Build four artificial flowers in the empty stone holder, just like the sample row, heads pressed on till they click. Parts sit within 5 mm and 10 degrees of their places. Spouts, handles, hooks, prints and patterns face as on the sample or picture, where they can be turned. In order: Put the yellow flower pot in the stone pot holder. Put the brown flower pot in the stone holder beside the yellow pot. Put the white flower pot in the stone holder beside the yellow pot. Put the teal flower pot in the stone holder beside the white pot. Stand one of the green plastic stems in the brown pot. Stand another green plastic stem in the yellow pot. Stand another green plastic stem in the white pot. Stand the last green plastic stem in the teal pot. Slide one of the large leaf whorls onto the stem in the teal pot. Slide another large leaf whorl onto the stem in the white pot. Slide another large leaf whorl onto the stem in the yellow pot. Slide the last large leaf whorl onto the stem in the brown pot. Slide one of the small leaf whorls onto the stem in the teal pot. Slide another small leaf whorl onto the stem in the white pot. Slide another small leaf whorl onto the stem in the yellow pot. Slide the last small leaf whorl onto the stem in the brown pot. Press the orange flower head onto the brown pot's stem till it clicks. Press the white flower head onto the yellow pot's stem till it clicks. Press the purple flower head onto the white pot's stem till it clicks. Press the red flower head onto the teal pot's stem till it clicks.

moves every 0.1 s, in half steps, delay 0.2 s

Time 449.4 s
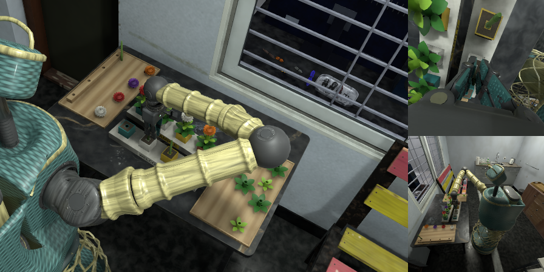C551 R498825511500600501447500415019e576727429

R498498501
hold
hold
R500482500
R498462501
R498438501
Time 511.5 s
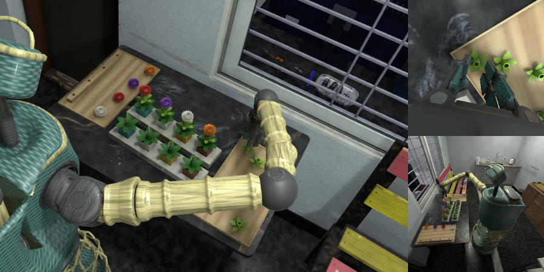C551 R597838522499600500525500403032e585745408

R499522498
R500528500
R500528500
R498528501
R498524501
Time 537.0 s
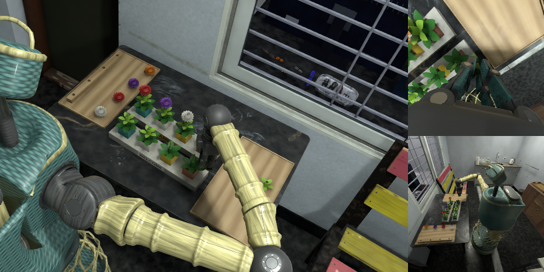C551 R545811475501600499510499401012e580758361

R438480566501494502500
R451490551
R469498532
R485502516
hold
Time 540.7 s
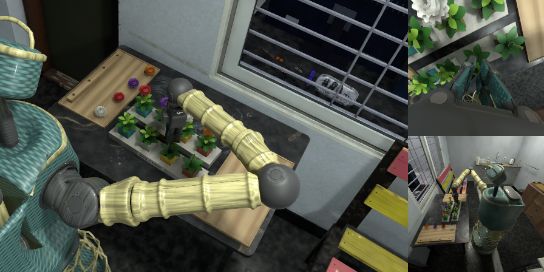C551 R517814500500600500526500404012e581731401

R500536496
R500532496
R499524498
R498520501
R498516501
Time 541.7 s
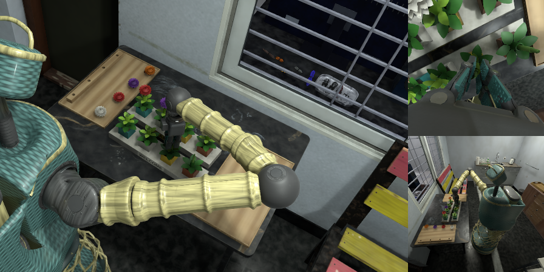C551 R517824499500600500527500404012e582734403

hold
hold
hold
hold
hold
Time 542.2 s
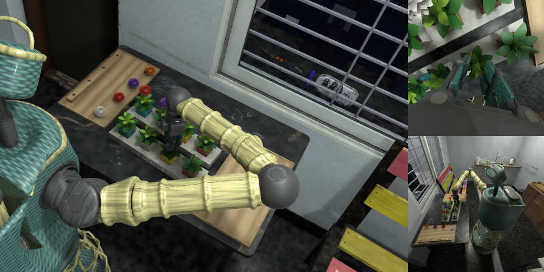C551 R517824499499600500527500404032e582734403

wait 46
R500486500
R502466499
R514444496
R532436494
R563452489500502500500
R587478484e506538431
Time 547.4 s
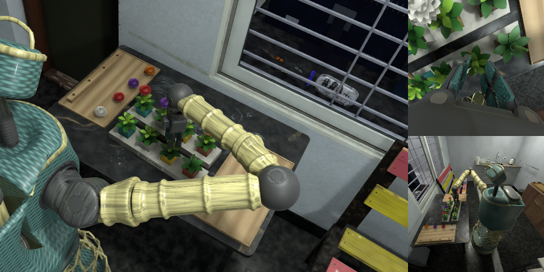C551 R518817498500600500527500404033e581733400

R602502482499502498500e508552432
R604518481499502498500
R602526482499502498500
R602530482499502498500
R602534482499502498500
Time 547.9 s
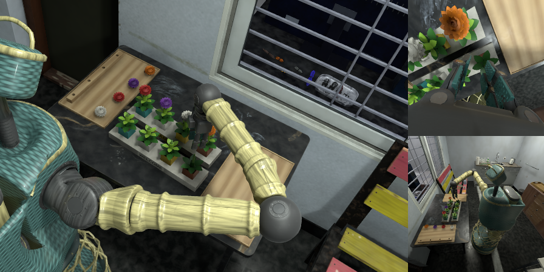C551 R541812494499600500525501403033e582743382

R602534482499502498500
R602534482
R600534483499502498500
R600534483
R600534483501502497500
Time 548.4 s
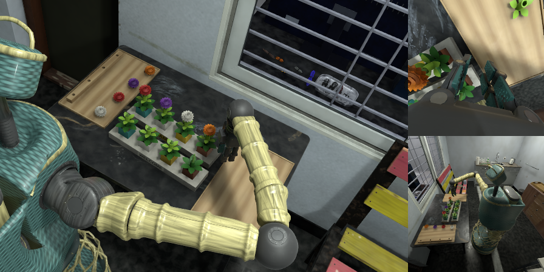C551 R569821489499600500524500403033e582754370

R600536483501502497500
R598536483
R594538483499502498500
R585538485
R565532488
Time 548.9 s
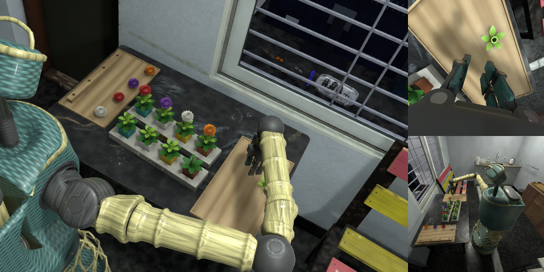C551 R597830483499600500522501402033e582760365

R541522494
R519512498
hold
hold
hold
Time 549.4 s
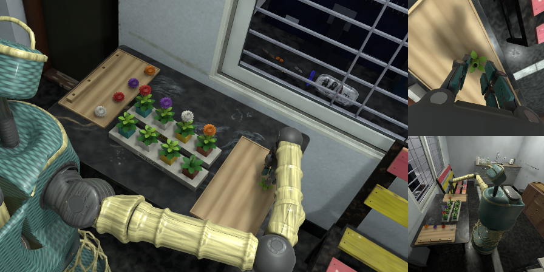C551 R613838480499600500521500402033e582761366

hold
hold
hold
hold
R498512501
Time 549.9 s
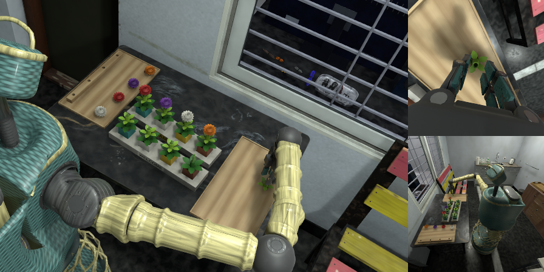C551 R612838481500600500521500402033e582761366

R495522503
R495526503
R496526502
R498526501
R500522500
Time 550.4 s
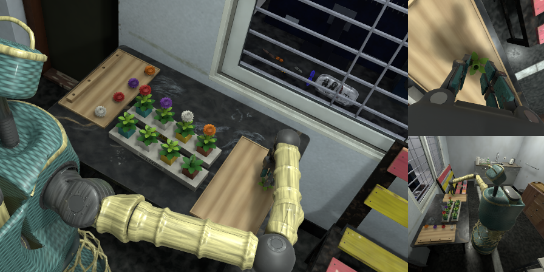C551 R612842481499600500521500402033e582761367

R499512498
R497504499
hold
R498498501499500498490
R500498500499500498490
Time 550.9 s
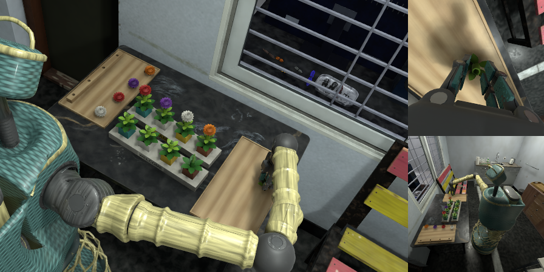C551 R612847481499600500521500402033e583761368

R500500500500500500476
R498500501
hold
hold
hold
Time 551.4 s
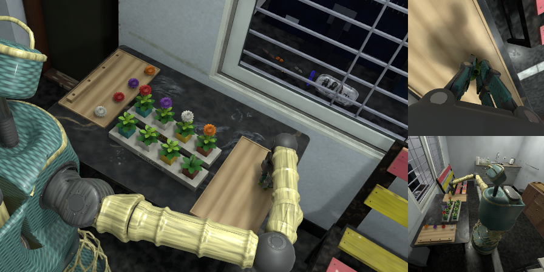C551 R612847481500600500521500402013e583761368

hold
R498484501
R494468501e498506490
R474450501500502500500
R453442502
R436438505500502500500
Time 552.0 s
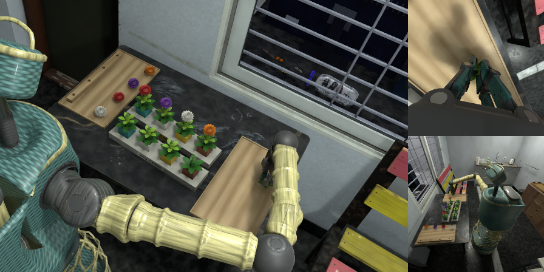C551 R611843481500600500521500402013e582762367

R425440504500504500500
R418444505498504501500
R417446505498504501500
R417450505
R416452504501504502500
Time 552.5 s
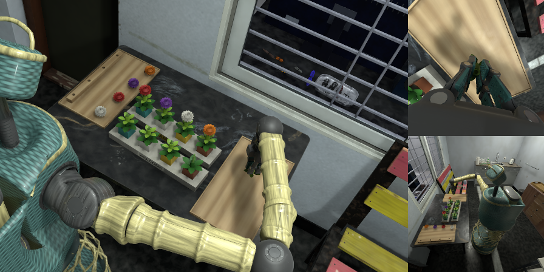C551 R592827482501600500518500402013e581761363

R414450504
R413450507499502503500
R411452508499504503500
R412456505
R416462504498502501500
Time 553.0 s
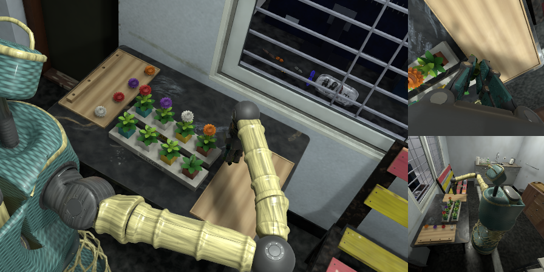C551 R568813483501600501515500401013e581757363

R423470505
R441484505
R460496503
R479500503
hold
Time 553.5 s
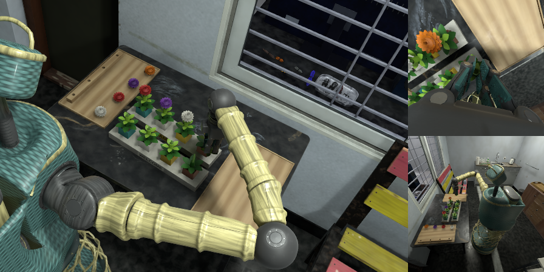C551 R549805484501600500513500401013e581749369

hold
hold
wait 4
R480502500
R463504502
R456504505e505494515
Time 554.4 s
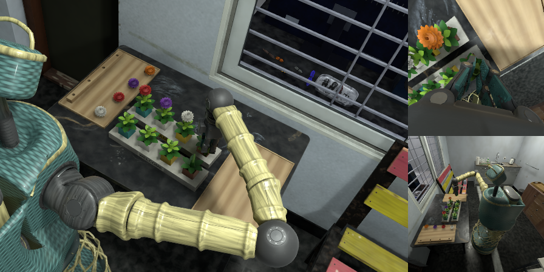C551 R548805485500600500513500401013e581748370

R458508504e505496515
R475516503501500502500e502494508
R489520501e500500504
R498520501e502506499
R500520500e502508499
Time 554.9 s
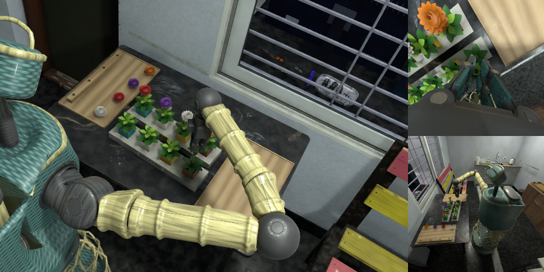C551 R538808486500600500513500401013e582746374

R498520501e503508501
R498524501
R498530501
R500536500
R499538498
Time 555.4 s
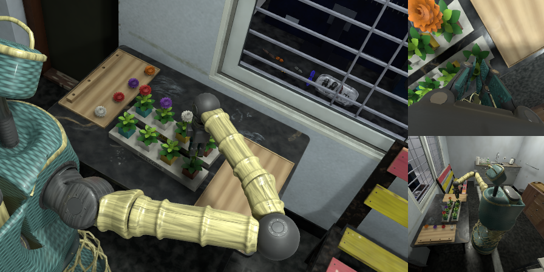C551 R538814486500600500513500401013e582748374

R499536498
R497530499
R498522501
R500512500
hold
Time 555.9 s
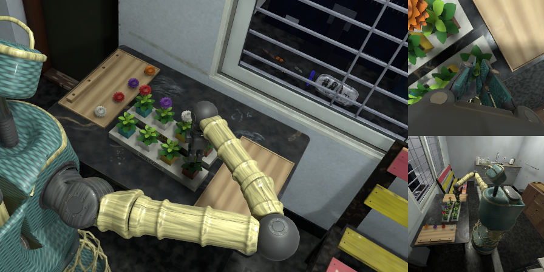C551 R538823485500600500513500401013e583750375

hold
R500506500
R500504500500500500519
hold
hold
